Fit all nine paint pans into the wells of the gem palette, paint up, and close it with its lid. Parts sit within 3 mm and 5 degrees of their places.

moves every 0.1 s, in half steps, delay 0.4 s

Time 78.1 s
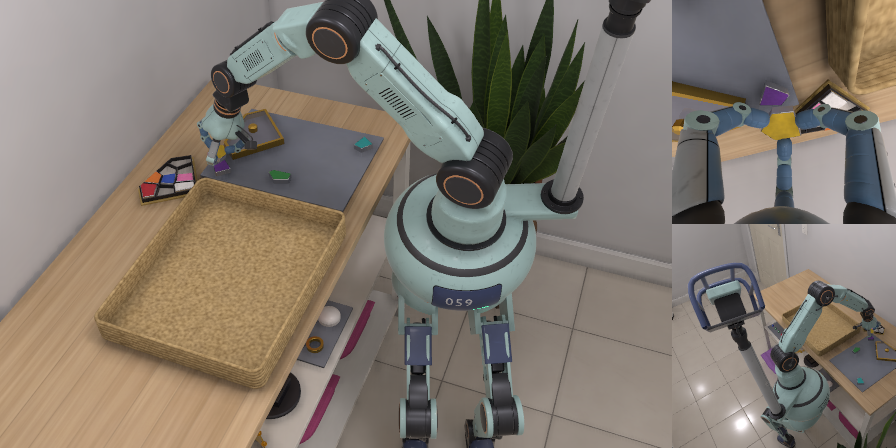C545 R415795608468593515406471481031t500474632i520511632m482511632e493687558

R453500507473566506500
R453500507470566500500
R451500509471568494500
R453500507472566490500i485493490m513491490
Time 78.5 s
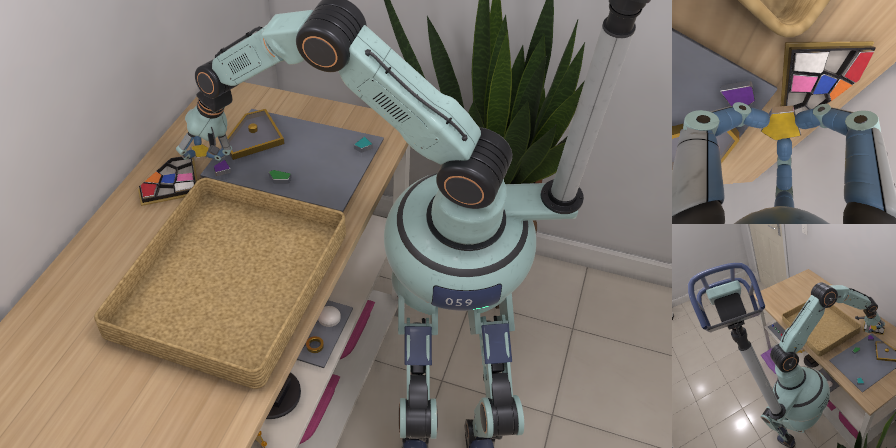C545 R405795609466593515414463535031t500474632i520511632m482511632e488693560

R454500509474562486500
R459502508477558486500
R471508507486542491500
R481510503493526495500
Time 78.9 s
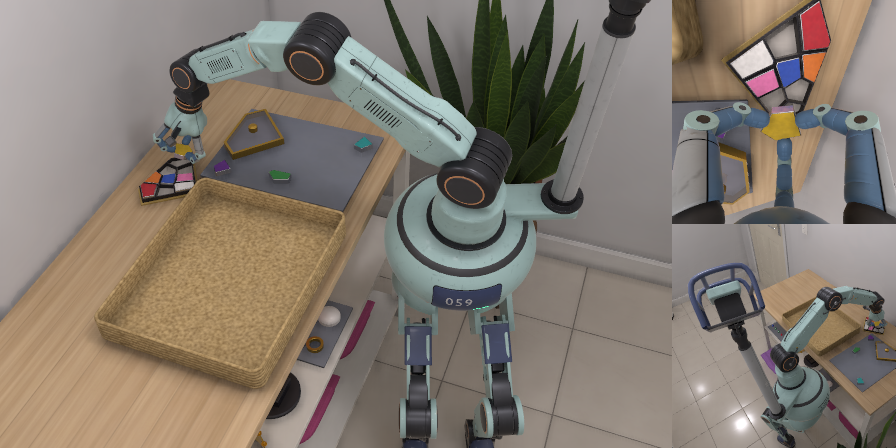C545 R394795611475596510443477579031t500474632i520511632m482511632e480706566

R490506501497512500500
R497502500499504501500
hold
hold
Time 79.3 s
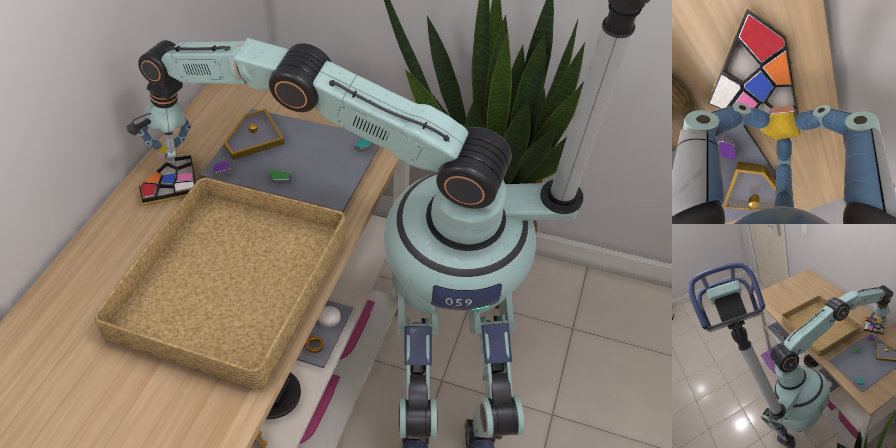C545 R387796612486599503475493597030t500474632i519512632m481511633e473726572

R499512501501500501500i487492491
R496526501500500503500
R493536498498500504500
R493538498500500506500
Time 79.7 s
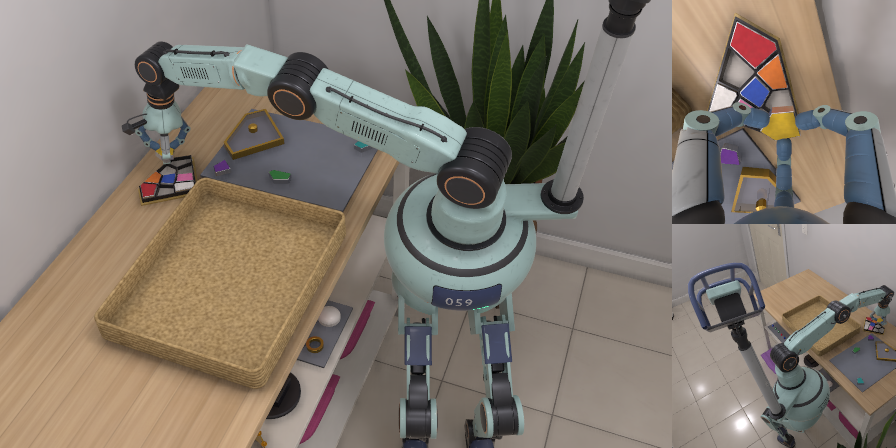C545 R387796612486599503478494597030t500474632i519512632m481511633e473726572

R496530498
R499520499
R499512499
R500508500
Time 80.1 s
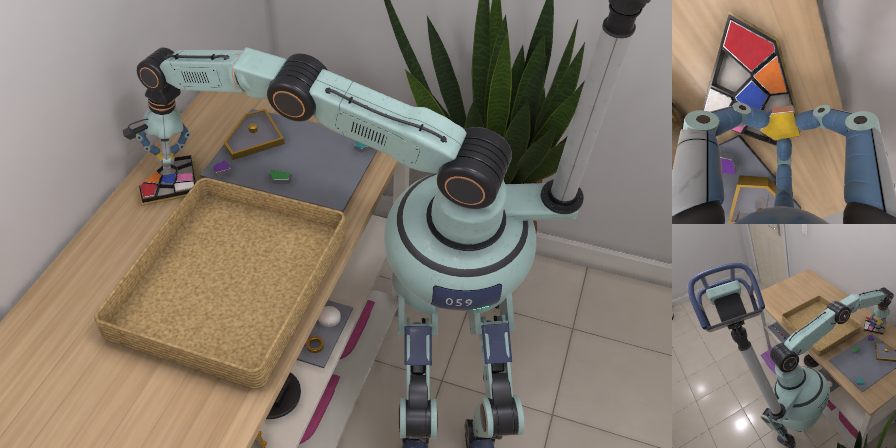C545 R385802612484599502479494597030t500474632i519512632m482511632e472728572

R501506499
R504504499
R503504500
R500502500499500499500
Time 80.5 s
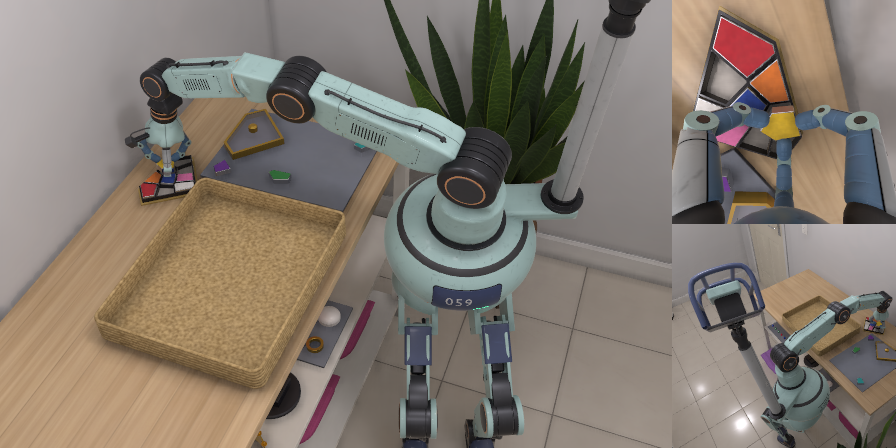C545 R385807612483598503478494597030t500474632i519512632m482511632e472728572

R499502501497500497500
R499504501497500494500
R499504501496500493500i487491491
R499504501495500494500
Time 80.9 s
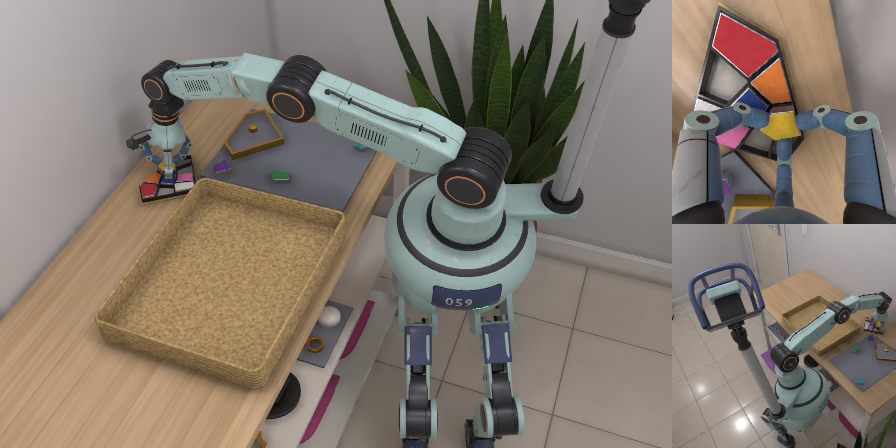C545 R386808612483598503478494597030t500474632i519511632m482511632e472729572

hold
hold
hold
Rt500505497i493495496m507496496
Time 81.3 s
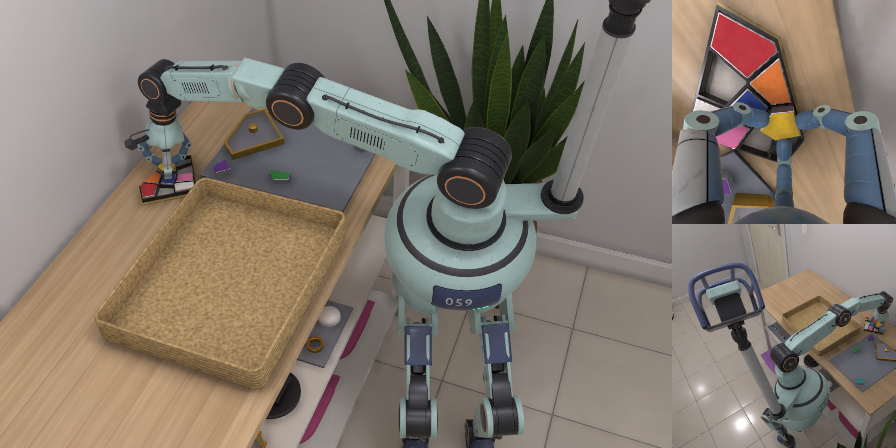C545 R385808612487599500478497598030t500474632i519511632m482511632e471737574

Rt500500499i499500500m501500500
Rt500498500i502501500m498501500
Rt500497500i503502500m497502500
hold
hold
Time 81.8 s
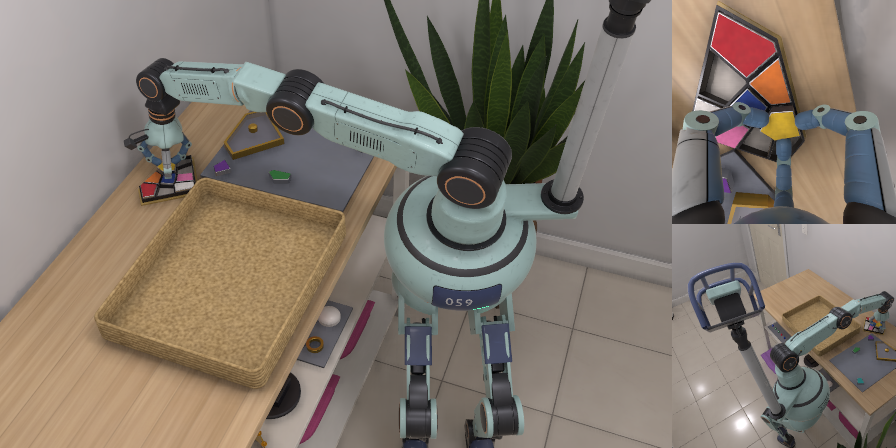C545 R385808612488599499478498598031t500473632i519511632m482510632e471738575

R500492500t500496501i505503500m495503500
R499478499t500496501
R504464499503500503500t500499500
R519458497507500507500t500502499
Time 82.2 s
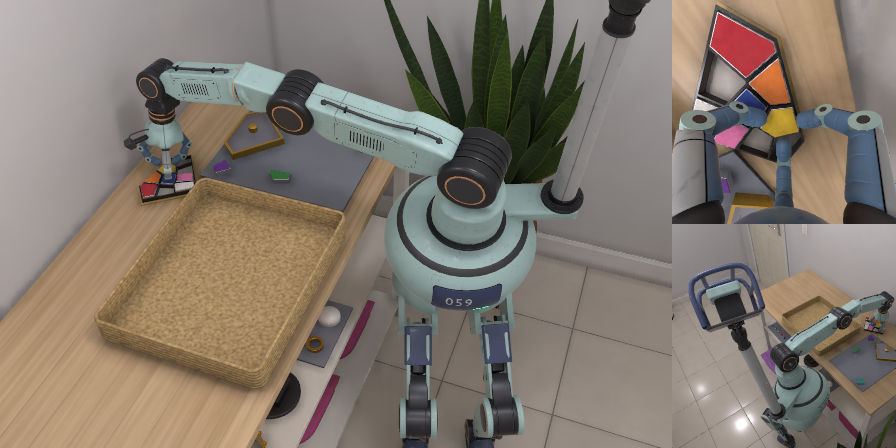C545 R385808612488599499478498598036t500471632i521512632m479512632e471738575

R529452496508498512500
R534454493509498513500t500502500
R544466493513496518500
R559476488517496522500
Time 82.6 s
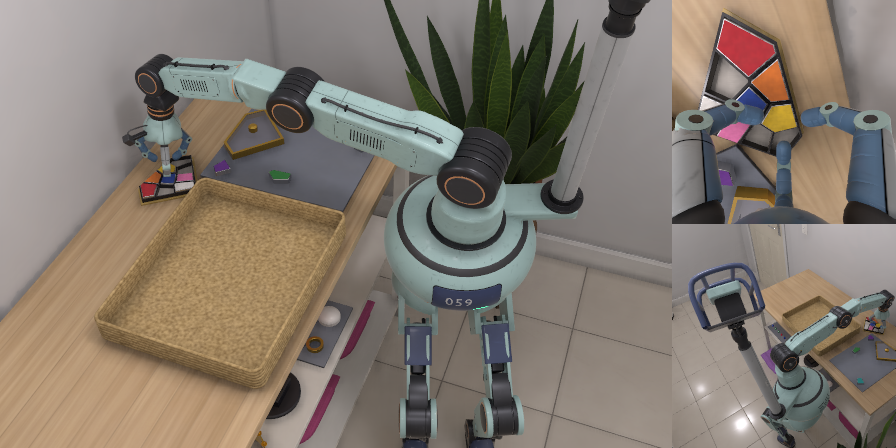C545 R386803612486599500478497598045t500468633i526515632m475514632e473727572

R569482487520496525500
R583488485519494521500
R603496483516492512500
R617500481511492503500
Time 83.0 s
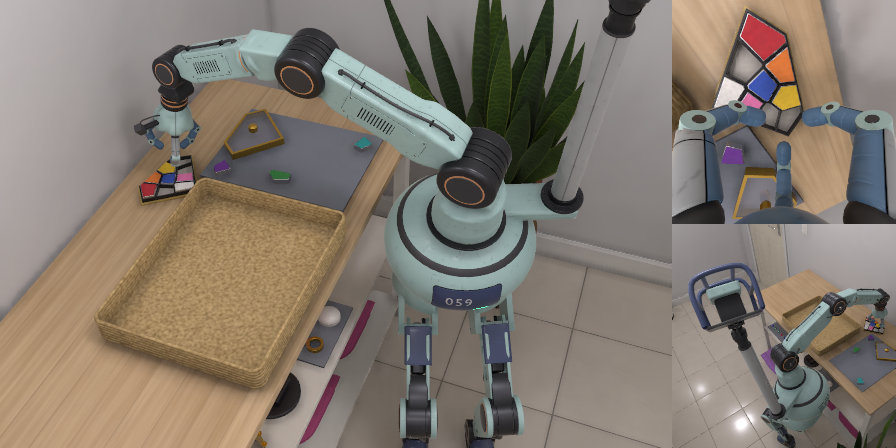C545 R394795610473596509477485596044t500470632i526515632m474515632e483700564

R621502483506490495500
R620502484502490487500
R616502482497490479500
R613506482494490473500
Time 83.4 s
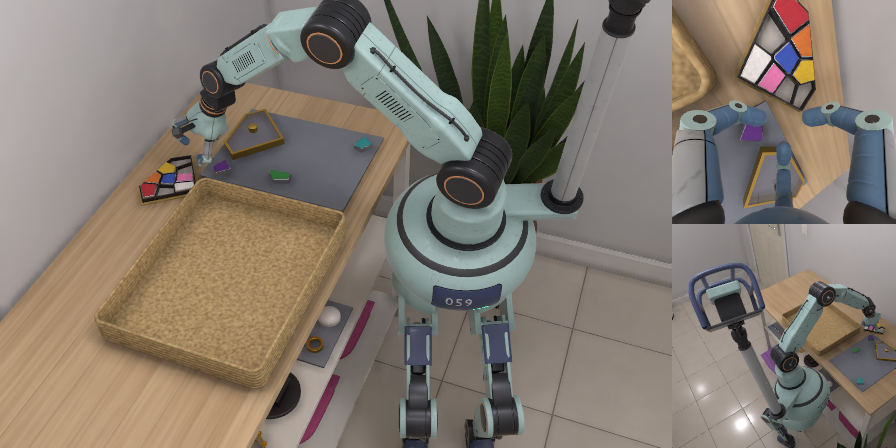C545 R413792607459589519476469592044t500470632i526515632m474515632e498682555

R610512485490490471500
R586520488491494475500
R548530494495496486500
R519528497
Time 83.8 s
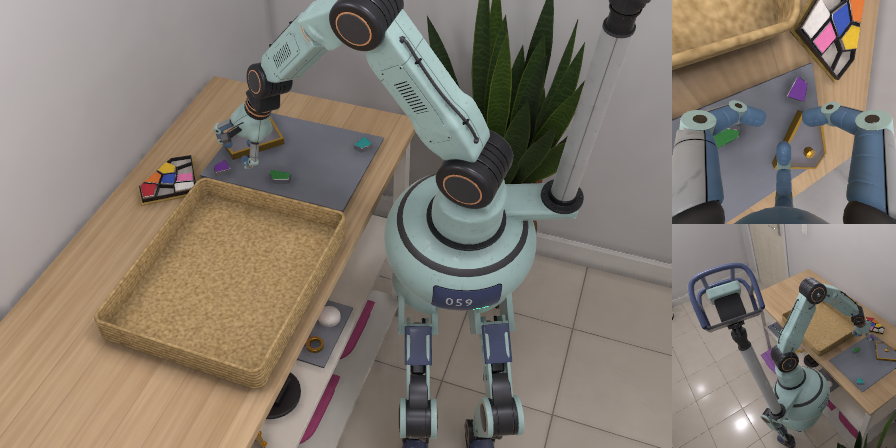C545 R439792604467593517466471589044t500470632i526515632m474515632e509674552

R506516497
hold
hold
hold
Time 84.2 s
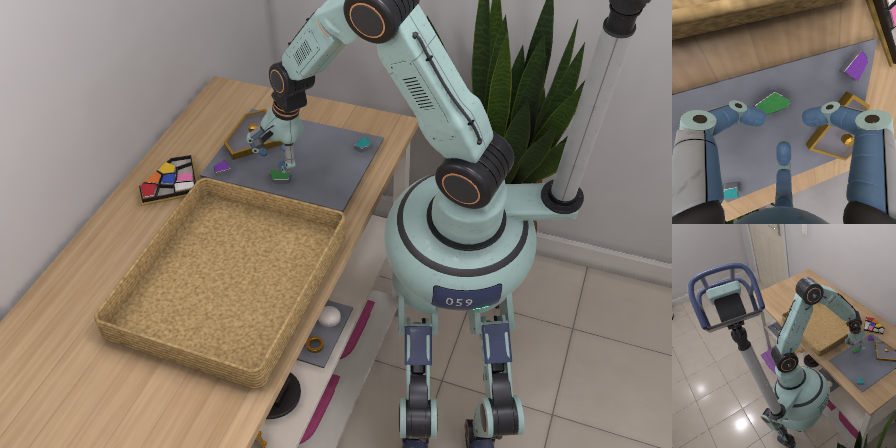C545 R454797601478597512458479588044t500470632i526515632m474515632e511673553

R497510500497500494500
R494520500493500490500
R490528501490500482500
R487530501486502475500
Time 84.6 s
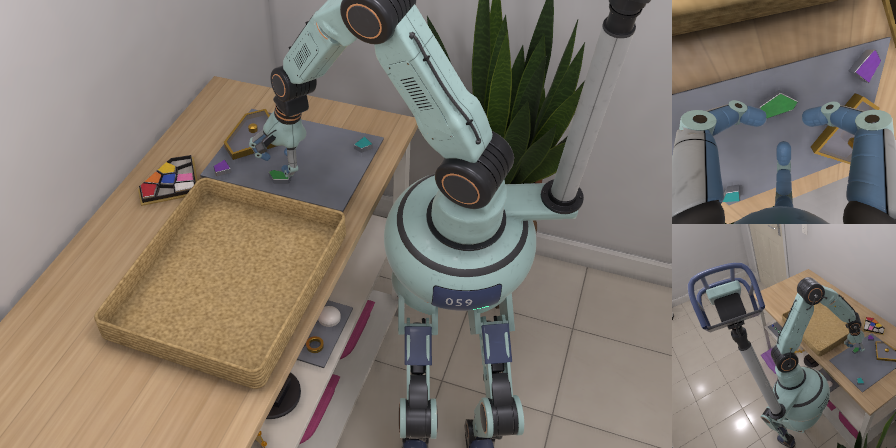C545 R455798601479597512458480589044t500470632i526515632m474515632e511673553

R489532502486502475500
R493530501490500482500t500501500
R497526500495500491500t500504499i496498499m504498499
R499520499t500502500i498499500m502499500
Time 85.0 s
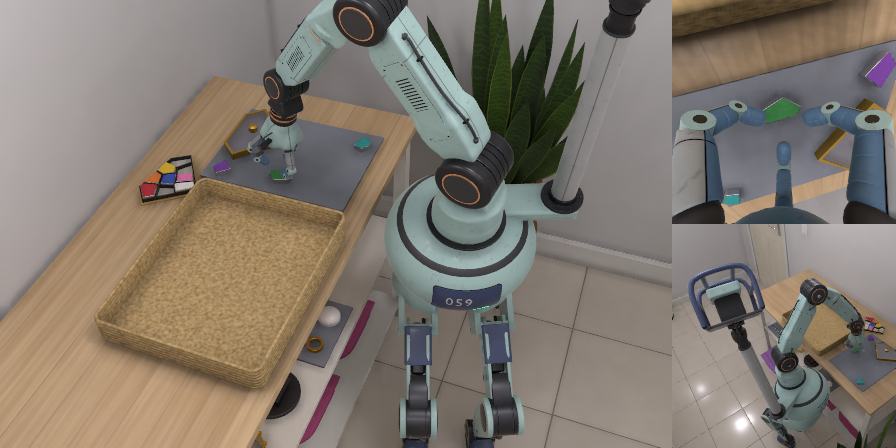C545 R454802601489599506457489589044t500470632i526515632m474515632e504678557

R499512499t500504499i495497498m505497498
R500504500t500500501i500500501m500500501
hold
Rt500503501i497498501m503498501
